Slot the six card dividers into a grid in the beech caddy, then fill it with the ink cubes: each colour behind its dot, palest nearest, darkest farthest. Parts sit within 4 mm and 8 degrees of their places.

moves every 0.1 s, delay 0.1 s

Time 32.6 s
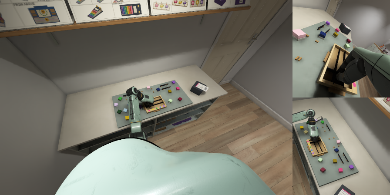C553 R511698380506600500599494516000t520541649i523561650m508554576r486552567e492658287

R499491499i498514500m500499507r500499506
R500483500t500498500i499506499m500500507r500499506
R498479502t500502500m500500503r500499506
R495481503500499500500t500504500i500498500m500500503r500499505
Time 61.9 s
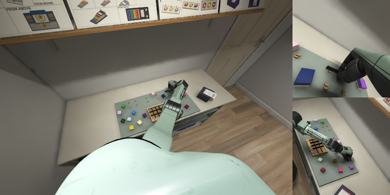C553 R568698426498599511484489598000t519547648i522563650m508552584r487549575e540621318

R498480496m500500496r500501497
R498483493500502500500
R497489491500507500500m500500496r500501497
R496494489499511500500
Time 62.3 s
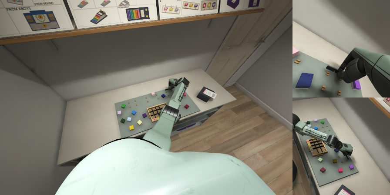C553 R567690424499599511487489598000t519547648i522563650m508552580r487550571e537628314

R494498484499513500500m500501497r500501497
R493500480500516500500
R492501477500518500500
R491500477500518500500m500501499r500501499
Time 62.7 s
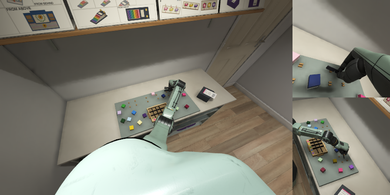C553 R565689416501599511509489599000t519547648i522563650m508553576r486551568e530641304

R491500477499518500500
R491501477499518500500
R492501477499518500500
R491501476499518500500
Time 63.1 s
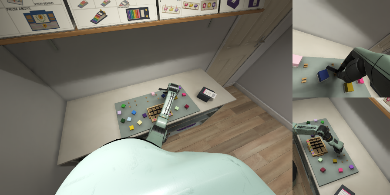C553 R561689406504599510536489593000t519547648i522563650m508554576r486551567e521652294

R491501476499518499500
R491501477499518499500
R492501477499518500500
R492501477499518500500
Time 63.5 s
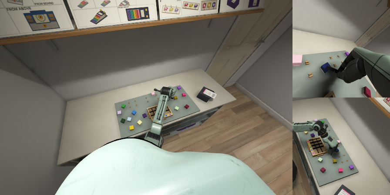C553 R558689395507599509560489579000t519547648i522563650m508554576r486551567e514658286

R492501477499518500500
R491501477499518500500
R491501478499518500500
R491502477499519500500
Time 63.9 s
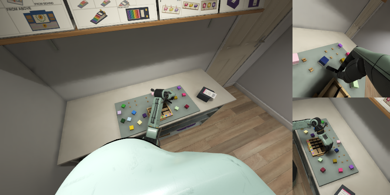C553 R554689385509599507580489559000t519547648i522563650m508554576r486551567e509661280

R492501477499519500500
R492501477498518500500
R492501479498517500500
R492502480499516500500
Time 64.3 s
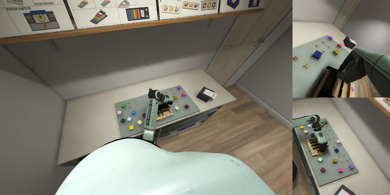C553 R551689374510599504593489534000t519547648i522563650m508554576r486551567e505663277

R494502485499513500500
R496504490498510500500
R498507494498506501500
R498510496
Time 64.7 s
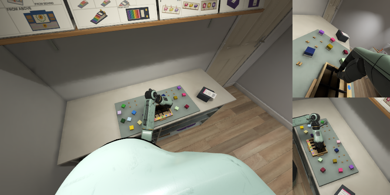C553 R548690368511599502598489516000t519547648i522563650m508554576r486551567e503663276

R499508498
hold
hold
hold
R500501500500499500500
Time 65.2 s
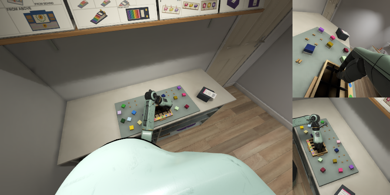C553 R548692367510599501598490516000t519547648i522563650m508554576r486551567e503663276

R500503499500498499500
R499504499
R499505500
R500505500
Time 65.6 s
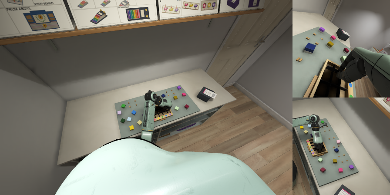C553 R548694367511599501598489518000t519547648i522563650m508554576r486551567e503664274

R500505500
R500505500
R500505500
R500505500
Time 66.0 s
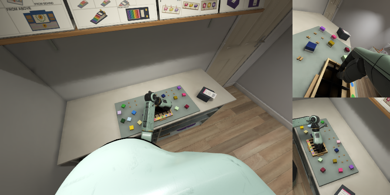C553 R548696367511599501598489518000t519547648i522563650m508554576r486551567e503664274

R500505500
R500505500
R500504500
hold
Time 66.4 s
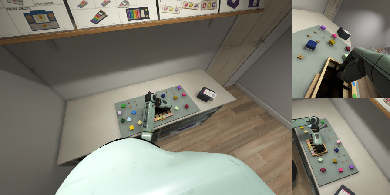C553 R548698367511599501598489518000t519547648i522563650m508554576r486551567e503664273

R500501499
hold
hold
hold
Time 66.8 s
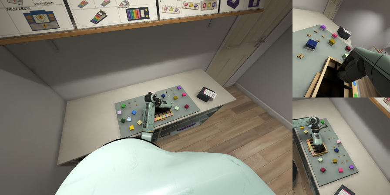C553 R548699367511599501598489518000t519547648i522563650m508554576r486551567e503664273

R500498500t501505498i501493498
Rt500502499i500498499
R500498500t500499500i500501500
hold
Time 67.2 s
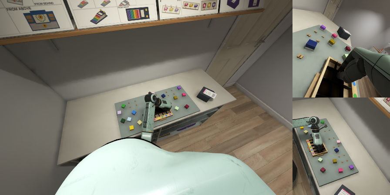C553 R548698367511599501598489518000t519547648i522563650m508554576r486551567e503664273

Ri500501500
Rt500499500i500501500
Rt500497500i499503500
R500499500t500495500i499505500
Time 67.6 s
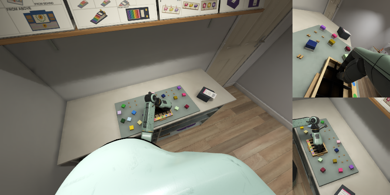C553 R548698367511599501598489518000t519546648i522565650m508554576r486551567e503664273

R500491500t500496500m500500502r500499502
R500483500t501499500m500499506r500499506
R503479501500499500500m500496507r500497508
R509480501500498501500t501499500i500502500m500500506r500498508
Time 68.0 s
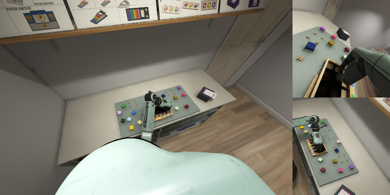C553 R548694367511599501598489518002t519541648i521570650m508554578r487550570e503664274

R521486503500494501500t500495500i499505499m500501505r500499506
R533493504499490502500t500492500i499508499m499501505r500500504
R543498505498487503500t500490500i499510500m500499504
R550500507499484502500t500489500i499511500m500499504
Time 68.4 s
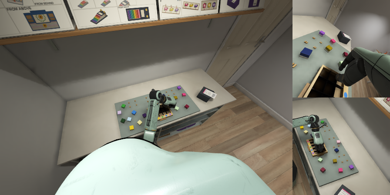C553 R557688368509600501596491527007t520538648i521574650m508553586r487549578e507663276

R553500507499483502500t500490500i499509500m500500502
R554500507499484502500t500494500i499506500
R554500507500484503500
R552500506500484503500
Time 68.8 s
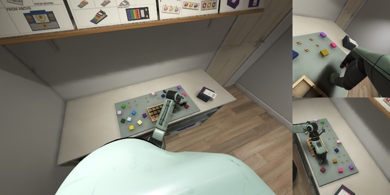C553 R579688371504600500587496550024t519526648i520586650m508552589r487549579e517660279

R545501505500486502500
R535502505500489501500
R521506503500493500500
R509510501
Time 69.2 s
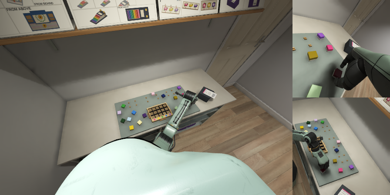C553 R599689374500600499574501567026t519525648i520587650m508552589r487549579e530655284

R502508500
R500502500
hold
hold
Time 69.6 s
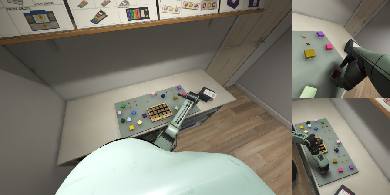C553 R602691374500600499573500569026t519525648i520587650m508552589r487549579e531654284

R500505500
R500509500
R500510499
R500509500t500502500i500499500
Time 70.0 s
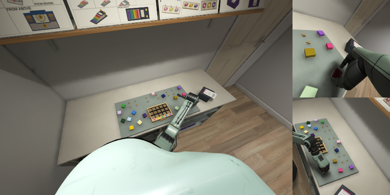C553 R602694374500600499573500568026t519525648i520587650m508552589r487549579e531654283

R500508500t500505500i500495500
R499506500
R499503500t500504500i500495500
R500501500t500503500i501495500
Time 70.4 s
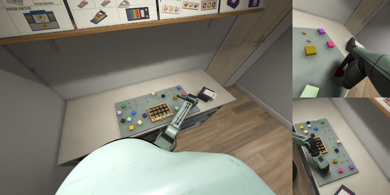C553 R601697374500600499573500568019t520530648i520583650m508552589r487549579e531655283

Rt500503500i501495500
R500499499t500503500i501495500
R500496500t500501500i500498500
R500492500t500506498i500494498m500500498r500500498
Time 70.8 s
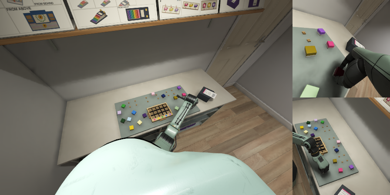C553 R602697374500600499573500568016t520531649i521579650m508552589r487549579e531655283

R500484500t501511497i501489497m500500496r500500496
R499479500t501512497i501489497
R496477500t501513497i502488497m500500496r500500497
R492479499500498500500m500500496r500500497
